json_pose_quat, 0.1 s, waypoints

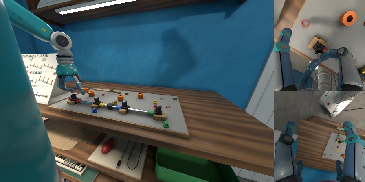R 418 -21 360, 0 0 -100, 0 100 0, 126, tips 0 -73 123, 72 0 123, 0 72 123, -72 0 123. L 199 598 85, 0 1 -100, 93 37 0, 9, tips 0 12 111, 79 0 120, 0 -11 111, -79 0 120. Base. Head 47 19. Camera 140 68 229, 64 69 -33, 73 -68 0
{"right": {"position": [0.418, -0.021, 0.360], "rotation": [0.001, 0.000, -1.000, 0.000], "gripper": 0.126, "thumb": [0.000, -0.073, 0.123], "index": [0.072, 0.000, 0.123], "middle": [0.000, 0.072, 0.123], "ring": [-0.072, 0.000, 0.123]}, "left": {"position": [0.199, 0.598, 0.085], "rotation": [0.003, -0.562, -0.827, -0.003], "gripper": 0.009, "thumb": [0.000, 0.012, 0.111], "index": [0.079, 0.000, 0.120], "middle": [0.000, -0.011, 0.111], "ring": [-0.079, 0.000, 0.120]}, "base": [0.000, 0.000, 0.000], "head": [0.820, 0.331]}

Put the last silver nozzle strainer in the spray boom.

{"left": {"position": [0.198, 0.600, 0.080], "rotation": [0.002, -0.565, -0.825, -0.004], "gripper": 0.000, "thumb": [0.000, 0.009, 0.109], "middle": [0.000, -0.007, 0.108]}, "base": [-0.001, 0.000, 0.001], "head": [0.816, 0.333]}
